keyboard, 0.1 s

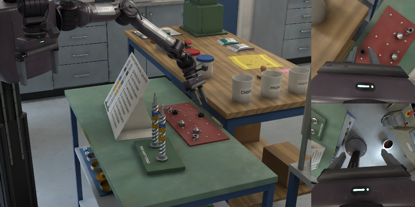R -342 456 1253, 0 100 0, -58 0 -82, 110. L 217 838 1943, 38 87 -32, -64 0 -77, 34. Base. Camera 924, 0 40 92, 100 0 0

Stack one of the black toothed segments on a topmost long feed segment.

L> d1 f9
